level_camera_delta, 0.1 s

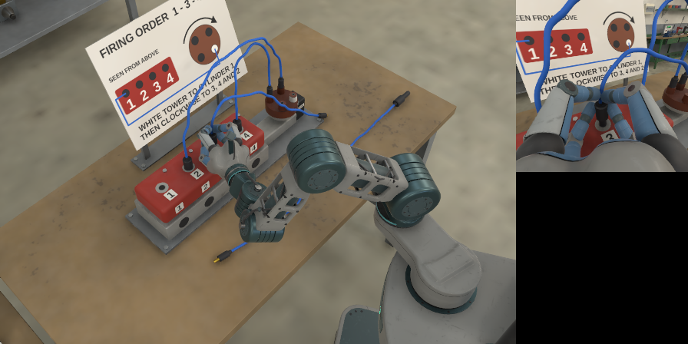R -136 1019 946, -40 10 91, 64 74 20, 20, tips 0 -16 154, 10 0 152, 0 23 157, -26 0 158. Base. Camera 1214, -2 78 62, 100 2 0

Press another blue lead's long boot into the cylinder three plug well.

R501507499500500500485t500519488i475500481m500461473r544500470 B500500500
